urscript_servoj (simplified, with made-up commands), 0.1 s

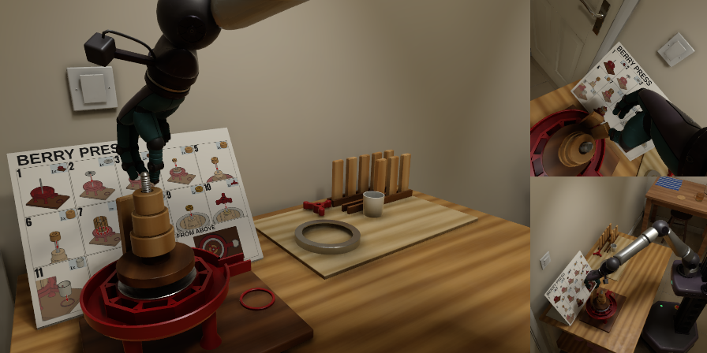R joints -2 46 38 72 -60 45 58, 680 244 252, 0 1 -100, 100 0 0, 26, tips 15 26 124, 24 67 125, 7 67 125, -10 41 60, -22 41 54. Torso joints 694. Base. Camera 187 526 402, 64 -71 -29, -75 -66 -3
servoj([-0.0423, 0.8005, 0.6573, 1.2539, -1.0492, 0.7929, 1.0178])
rq_move(186)
set_thumb([0.015, 0.026, 0.124])
set_index([0.024, 0.067, 0.125])
set_middle([0.007, 0.067, 0.125])
set_ring([-0.010, 0.041, 0.060])
set_little([-0.022, 0.041, 0.054])
set_torso([0.694])
set_base([0.000, 0.000, 0.0000])

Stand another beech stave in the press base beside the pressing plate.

servoj([0.1076, 0.7252, 0.6856, 1.3712, -1.0288, 0.7403, 0.9875])
rq_move(184)
set_index([0.024, 0.068, 0.125])
set_middle([0.007, 0.068, 0.125])
set_ring([-0.010, 0.040, 0.062])
set_little([-0.021, 0.040, 0.057])
set_base([0.000, 0.000, 0.0001])
